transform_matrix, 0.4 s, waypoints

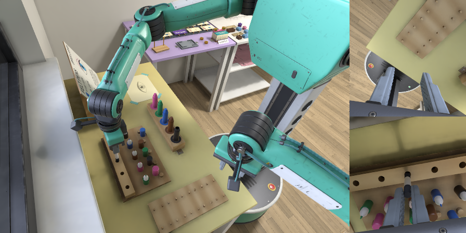R 718 -100 112, 0 0 -100, -8 -100 0, 11. L 478 190 201, -17 -8 -98, 43 -90 0, 40. Base. Camera 812 344 733, -41 -55 -72, -85 53 8
right matrix: 0.997 -0.078 -0.001 0.718 -0.078 -0.997 -0.002 -0.100 -0.001 0.002 -1.000 0.112; gripper: 0.011
left matrix: 0.886 0.432 -0.166 0.478 0.425 -0.902 -0.078 0.190 -0.183 -0.001 -0.983 0.201; gripper: 0.040
base: 0.000 0.000 0.000

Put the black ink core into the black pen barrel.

right matrix: 0.997 -0.075 0.002 0.649 -0.075 -0.997 -0.005 -0.094 0.003 0.004 -1.000 0.166; gripper: 0.008
left matrix: 0.883 0.439 -0.167 0.477 0.432 -0.898 -0.079 0.189 -0.185 -0.002 -0.983 0.201
base: -0.001 0.000 0.000
